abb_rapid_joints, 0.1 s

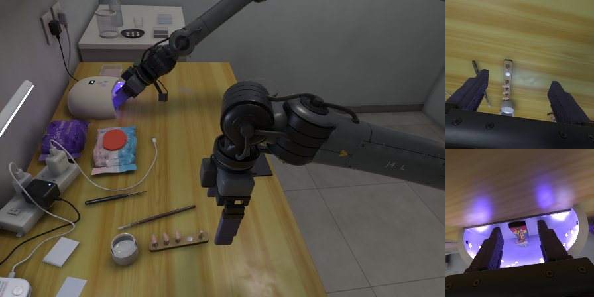R joints 41 35 -72 48 -3 -22 84, 680 -399 26, 72 -15 -68, 20 98 0, 55. L joints -1 3 -14 107 3 -98 12, 435 168 116, 12 0 -99, 0 100 0, 94. Torso joints 498. Base. Camera 511 503 540, -16 -76 -63, -99 16 7
T_ROB_R: MoveAbsJ [41.5,34.5,-72.1,47.9,-3.3,-21.5,83.8], vmax, fine, tool0;
T_ROB_R: g_MoveTo 54.8;
T_ROB_L: MoveAbsJ [-1.2,2.6,-14.3,106.6,2.8,-98.2,11.7], vmax, fine, tool0;
T_ROB_L: g_MoveTo 94.0;
Set_torso [497.6];
Set_base [0.0,0.0,0.0];

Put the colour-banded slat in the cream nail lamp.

T_ROB_R: MoveAbsJ [38.4,40.0,-71.4,58.8,-2.2,-26.4,84.4], vmax, fine, tool0;
